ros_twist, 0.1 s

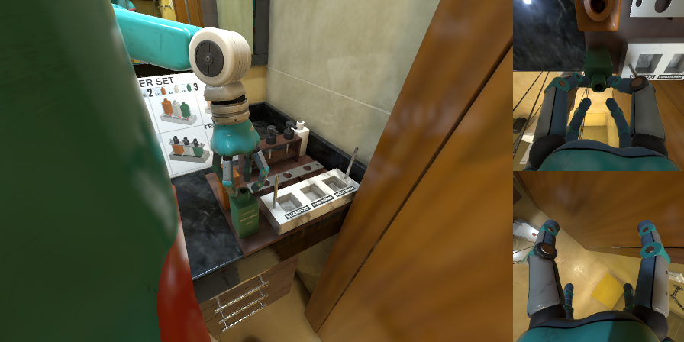R 236 -437 626, 56 -3 -83, -7 -100 -1, 126, tips 0 -73 123, 72 0 123, 0 72 123, -72 0 123. L 248 331 149, 0 -18 -98, 76 63 -11, 38, tips 0 26 123, 25 0 123, 0 -25 123, -25 0 123. Base. Head 58 38. Camera 121 73 407, 42 67 -62, 85 -53 0

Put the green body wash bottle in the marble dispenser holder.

right_twist: {linear: {x: 0.000, y: 0.000, z: 0.000}, angular: {x: 0.00, y: 0.00, z: 0.00}}
right_gripper: {position: 0.126}
right_thumb: {thumb_x: 0.000, thumb_y: 0.000, thumb_z: 0.000}
right_index: {index_x: 0.000, index_y: 0.000, index_z: 0.000}
right_middle: {middle_x: 0.000, middle_y: 0.000, middle_z: 0.000}
right_ring: {ring_x: 0.000, ring_y: 0.000, ring_z: 0.000}
left_twist: {linear: {x: -0.001, y: -0.009, z: -0.073}, angular: {x: 0.07, y: -0.03, z: -0.09}}
left_gripper: {position: 0.034}
left_thumb: {thumb_x: 0.000, thumb_y: -0.034, thumb_z: 0.003}
left_index: {index_x: -0.033, index_y: 0.000, index_z: -0.001}
left_middle: {middle_x: 0.000, middle_y: 0.033, middle_z: -0.001}
left_ring: {ring_x: 0.033, ring_y: 0.000, ring_z: -0.001}
cmd_vel: {linear: {x: 0.000, y: 0.000}, angular: {z: 0.00}}
head: {pan: 0.00, tilt: 0.00}
